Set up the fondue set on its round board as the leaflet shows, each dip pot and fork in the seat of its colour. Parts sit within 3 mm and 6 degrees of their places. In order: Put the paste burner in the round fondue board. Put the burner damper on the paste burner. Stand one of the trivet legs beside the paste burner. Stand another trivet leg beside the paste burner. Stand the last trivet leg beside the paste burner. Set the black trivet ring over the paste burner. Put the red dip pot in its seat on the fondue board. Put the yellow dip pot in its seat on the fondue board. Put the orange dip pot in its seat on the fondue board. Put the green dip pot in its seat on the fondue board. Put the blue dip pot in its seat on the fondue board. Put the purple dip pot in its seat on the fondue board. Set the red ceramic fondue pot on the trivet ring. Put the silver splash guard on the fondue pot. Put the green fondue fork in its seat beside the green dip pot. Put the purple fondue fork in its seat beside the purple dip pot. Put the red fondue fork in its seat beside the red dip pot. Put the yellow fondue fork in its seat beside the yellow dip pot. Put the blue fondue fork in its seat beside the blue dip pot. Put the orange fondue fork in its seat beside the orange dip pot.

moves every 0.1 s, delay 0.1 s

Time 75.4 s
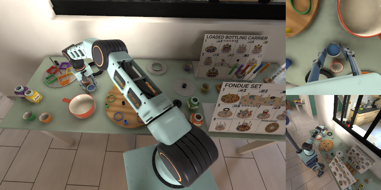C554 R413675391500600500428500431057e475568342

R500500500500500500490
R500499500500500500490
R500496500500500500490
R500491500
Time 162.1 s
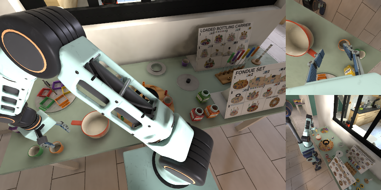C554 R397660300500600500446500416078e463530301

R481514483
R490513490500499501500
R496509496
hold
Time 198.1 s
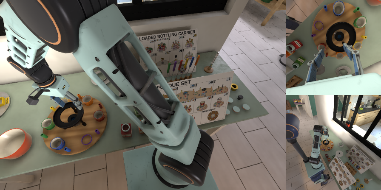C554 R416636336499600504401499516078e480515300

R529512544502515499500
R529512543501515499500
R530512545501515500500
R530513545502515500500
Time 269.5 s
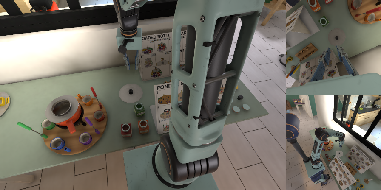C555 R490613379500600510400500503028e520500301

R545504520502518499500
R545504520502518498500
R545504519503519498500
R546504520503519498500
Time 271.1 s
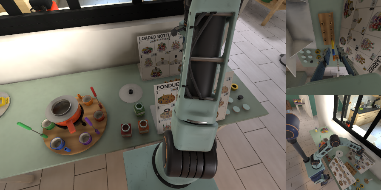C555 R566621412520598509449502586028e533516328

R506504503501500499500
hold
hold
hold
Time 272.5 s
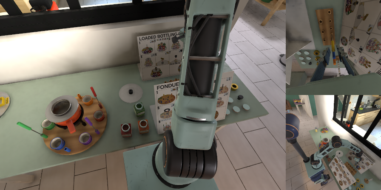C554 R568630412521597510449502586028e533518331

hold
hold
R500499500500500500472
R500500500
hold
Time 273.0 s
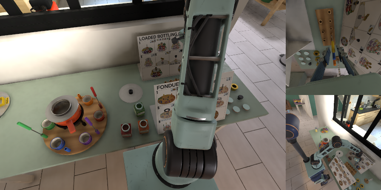C554 R568631412521597510449502586027e533519332

hold
hold
hold
R500497500
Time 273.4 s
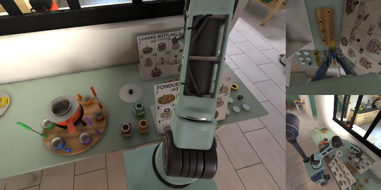C554 R568631412521597510449502586012e533519332

R500491500
R500481500
R500472500
R494466498500499500500
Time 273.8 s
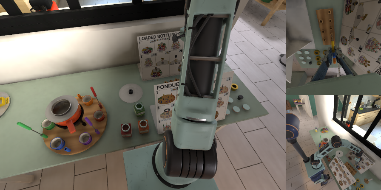C555 R568627412521597510449502586011e533517330

R485461495500498500500
R472465492500494500500
R459475488499490500500
R451485485499487500500
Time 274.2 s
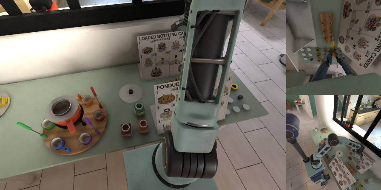C554 R561611410520597512445501584012e530511322

R446491484500484500500
R447496483500483500500
R447499483500483501500
R446501483499482501500
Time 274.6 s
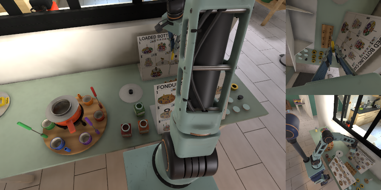C554 R536607402517597517426502567012e524503309

R447502483499482500500
R445503484500483501500
R446502483500483501500
R447502483500482501500
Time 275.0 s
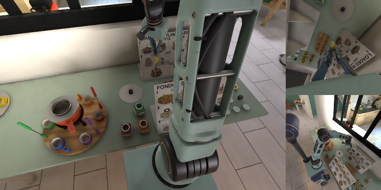C554 R515608396513597520412502548012e521501304

R446502483500482501500
R446503484500483501500
R446503484500483501500
R445502483500482500500
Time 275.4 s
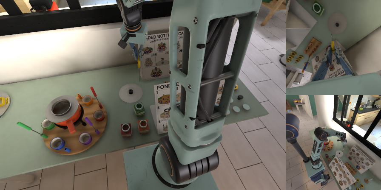C554 R489609387506597523402501520012e516500300

R446502483500482500500
R447502484500483501500
R447503483500482501500
R447502483500483501500
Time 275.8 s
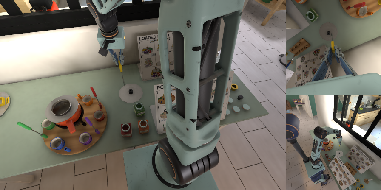C554 R468610381500597524400501497012e513501300

R445502483500482501500
R446503484500482501500
R447503484500483501500
R446502483500483501500e485509513
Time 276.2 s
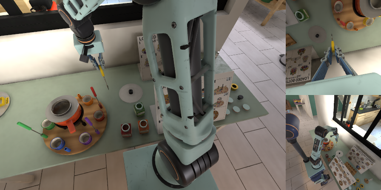C554 R445611373494597523404501471012e507503303

R446502483500482501500e484511514
R447502484500482501500
R446502483500483501500
R446502483500483501500
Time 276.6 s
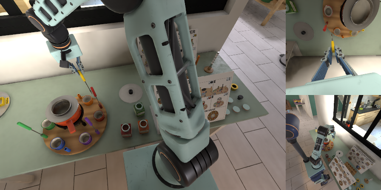C555 R421612366487597520415500447012e498508308

R447503483500483501500
R446503483500482502500
R446503483500482502500
R445503483500483501500
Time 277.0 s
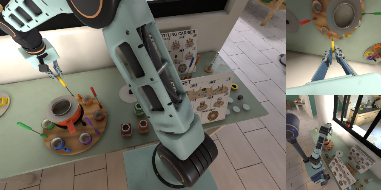C554 R399613358482597516432500427012e487517313

R447504483500486501500
R452505484500489501500
R459506487501493501500
R469506491
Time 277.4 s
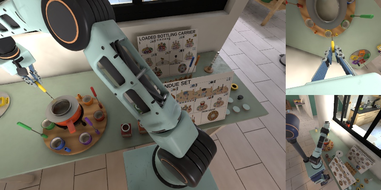C554 R376614351479597511449499414012e472529315

R480506494500499501500
R490504497
hold
hold
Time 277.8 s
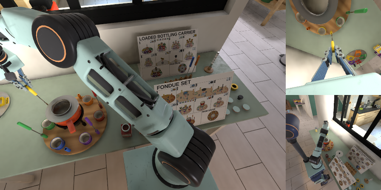C554 R366617348478597511452499412012e465537314

hold
hold
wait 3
R501504502
R501507503
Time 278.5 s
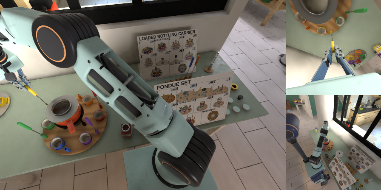C554 R366617348478597511452499412012e465537314

R501508503
R500507501
R500506500
R500506500
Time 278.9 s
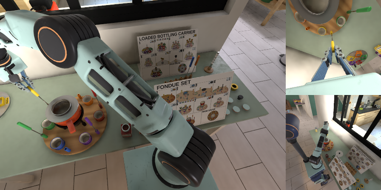C554 R367620349478597511452499412012e465538315

hold
hold
hold
R500506500
R500513499
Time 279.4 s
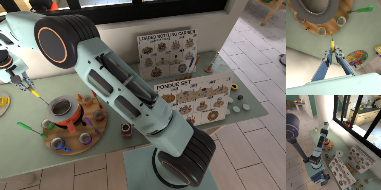C554 R367622349478597511452499412012e464538315

R500518499501500501500
R500518499
R500514499
R499510500
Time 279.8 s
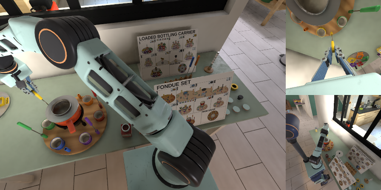C554 R367628348477597512452499412012e464539315

hold
R500505500
hold
R500505500500500499516
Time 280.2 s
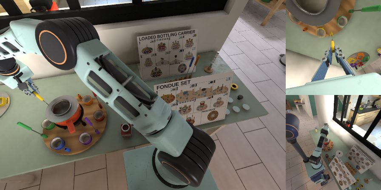C554 R366630349477597512452499412011e464540315

hold
R500503500500500500500
hold
hold
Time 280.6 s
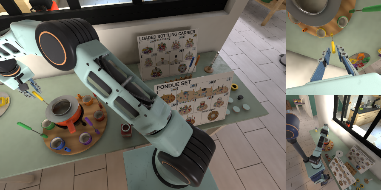C554 R367631348477597512452499412028e463540315

hold
hold
hold
hold
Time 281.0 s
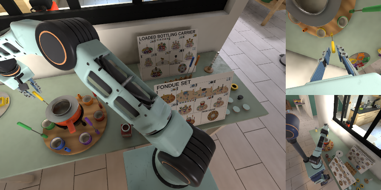C554 R367631348477597512452499412028e464540315

R500495500
R500489500
R500481500
R501475500
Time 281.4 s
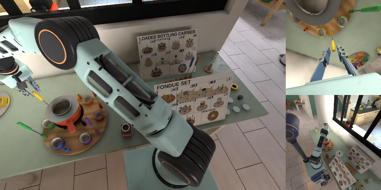C554 R367628348477597512452499412028e464539315

R509467503500502500500
R521464507500504500500
R536469512499508499500
R546479515499512498500
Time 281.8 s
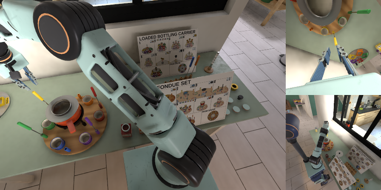C554 R373614350478597513448499415028e469532314

R551489517499515498500e533472500
R554495517498517498500
R555498518498518497500
R553501517498518497500
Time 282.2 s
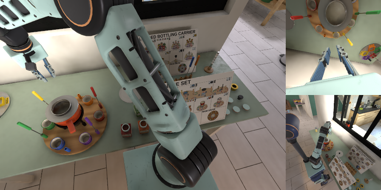C555 R398609359484597516427499431028e486517312

R553503516498518498500
R555503517498518498500
R554502517498518498500
R554503517498518498500
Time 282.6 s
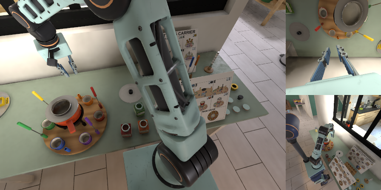C554 R419610365489598517413499450028e494511310

R553503517498518498500
R555503517498519498500
R554503517497518498500
R553503517497518498500
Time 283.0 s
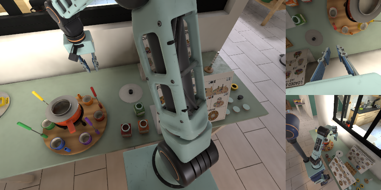C554 R442611373496599516403500476028e503506307

R552503517498518499500
R554503517498518499500
R554503516498517499500
R553503517498518499500
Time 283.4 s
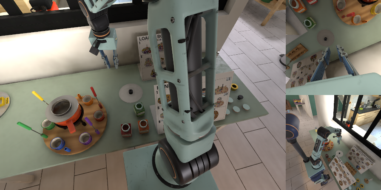C554 R465613380500599513400500502028e510504307

R554503517498519499500
R554503517497518500500
R554503517497518500500
R554503517498518500500
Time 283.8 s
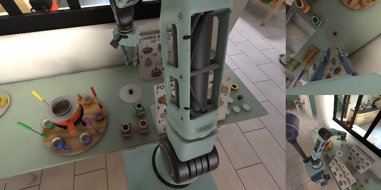C554 R488614388503600508404501529028e515504309

R553503516498518500500
R552503516498518500500
R554503518498518500500
R554503517499518501500
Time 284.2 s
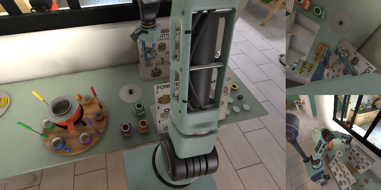C554 R512615395504600504416502554028e520506314

R553503516499518501500e518508516
R552503516499518501500
R554504518498518501500
R553503517498517501500
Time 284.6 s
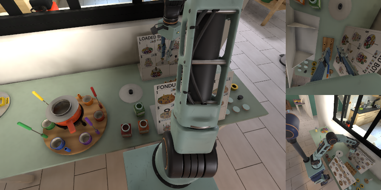C554 R535617402503600500433502575028e527510321

R553503517499518501500
R554504517499518501500
R551505517500515501500
R549505516500512500500
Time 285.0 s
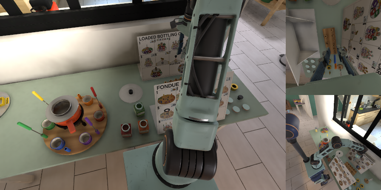C554 R558618410500600497455503589028e536518331

R544505513500508500500
R536507511500504500500
R523507508
R513506505
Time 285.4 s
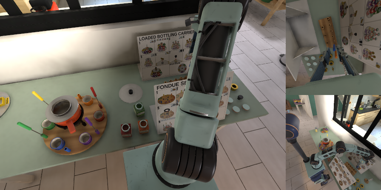C555 R575621415499600496465503593028e545527338

R506503502
hold
hold
hold
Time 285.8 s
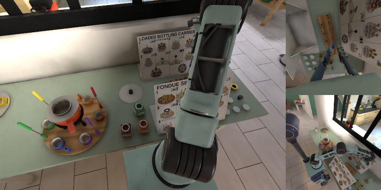C554 R578622416499600497464503593028e547530340

hold
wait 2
R500506499
R501513499501501500500
R501518499
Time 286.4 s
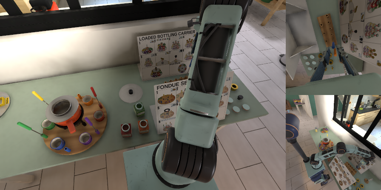C554 R578623416499600497464503593028e547529340

R501518500
R500515500
R500511500
R500505500
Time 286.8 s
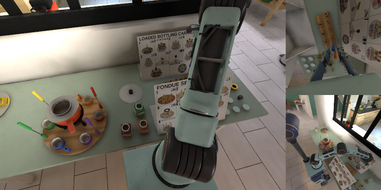C555 R578630416499600498465502594028e547531341

hold
hold
R500500500501500500472
hold
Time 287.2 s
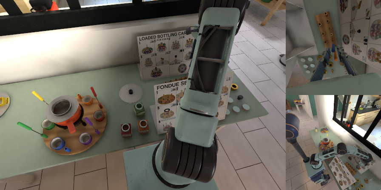C554 R578632416499600498465502594028e547532341

hold
hold
hold
hold
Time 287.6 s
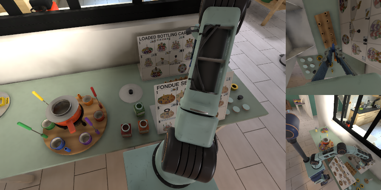C554 R578632416499600499465501594012e547531341

hold
hold
R500494500
R500486500
R500476500
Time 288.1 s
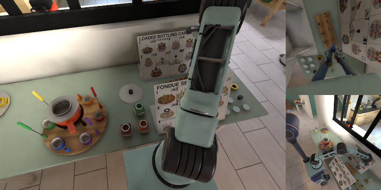C555 R578630416499600499465501594011e547531340

R498468499499499501500
R491461497499498500500
R481459492500496500500
R468464487500492500500
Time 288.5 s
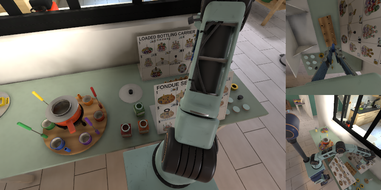C555 R575616415499600498463501593011e545527337

R459472483500489500500
R453480481499485500500
R451484480499482500500
R451488479499481500500
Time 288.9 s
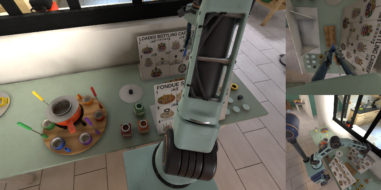C554 R555604406500600499443501582011e535512324

R451491479499481501500
R452493480499482501500
R450493480500482501500
R451493479500482500500
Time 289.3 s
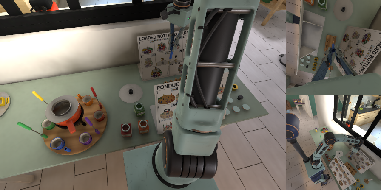C554 R536600398500600499425501566011e530507316

R450493477500481500500
R452493477499481501500
R453493477499482501500
R452494476500482501500
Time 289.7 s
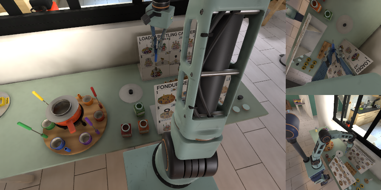C554 R515597388501600499409501542011e525502306

R453494474500481500500
R454493473500481500500
R454493473499482501500
R454493471499481501500
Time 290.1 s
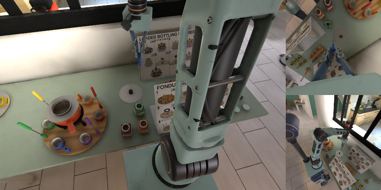C554 R494595377501600500401501515011e522499298

R455493470499481501500
R457494468500481501500
R458493468500482501500
R457493467500481500500
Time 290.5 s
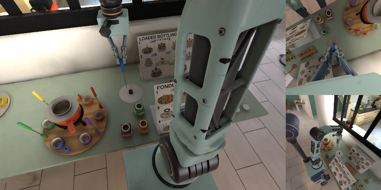C554 R475592364500600500401500487011e520498292

R458493466499481500500
R460494465499482501500
R461494464500482501500
R462494462500481501500
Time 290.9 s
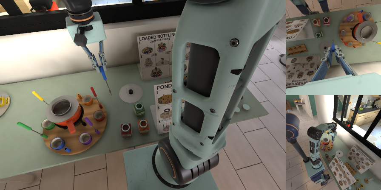C555 R457589348500600500408500460011e517497288

R462493462499481501500
R463493461499482501500
R464494461500482500500
R465494460500482500500
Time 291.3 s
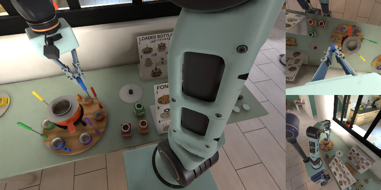C554 R441586331500600500423500436011e515497286

R465494460499481501500
R464497459499481501500
R465502460499482501500e484506510
R465508461500482501500
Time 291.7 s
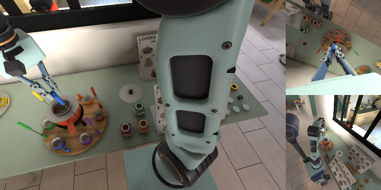C554 R426584313500600500444500417011e509498287

R467515462500481501500
R470526465499481501500
R475535470499482501500
R480543478499485501500
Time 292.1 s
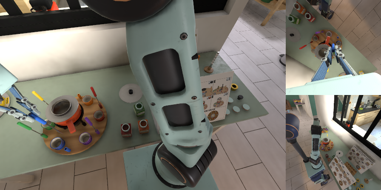C554 R412593298500600500469499405011e499502292

R487546485500488501500
R493542492500492501500
R497535496500496501500
R499525499
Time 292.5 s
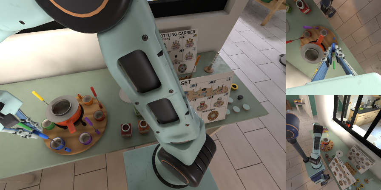C554 R407611292499600499485499401011e489507296

R500516500
R500507500
hold
hold
